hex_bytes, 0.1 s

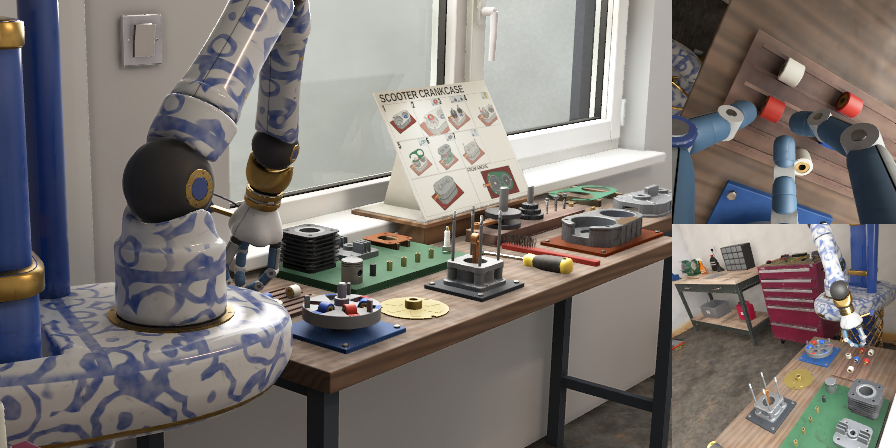R -150 512 1801, -23 95 20, 67 1 74, 24, tips 0 -33 147, 12 7 146, -12 7 147. Base. Camera 567, 0 22 98, 100 -1 0

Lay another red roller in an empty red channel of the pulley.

7E580185A800800800D51800800800800800800800800800800800800
